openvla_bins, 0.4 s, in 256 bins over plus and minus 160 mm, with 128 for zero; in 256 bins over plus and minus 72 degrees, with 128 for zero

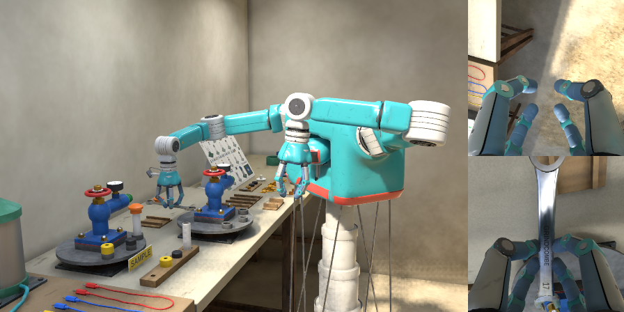R -228 175 1824, 3 98 18, 97 -7 24, 19, tips 0 -16 122, 17 0 121, 0 17 122, -16 0 122. L 141 90 1274, -11 98 14, 78 0 63, 31, tips 0 22 123, 22 0 123, 0 -23 123, -23 0 123. Base. Camera 605, -2 -98 -19

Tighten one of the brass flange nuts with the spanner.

135 131 119 128 117 126 9 128 128 128 128 128 128 128 128 128 128 128 128 128 128 128 128 128 128 64 128 128 128 128 128 128 128 128 128 128 128 128 128 128 128
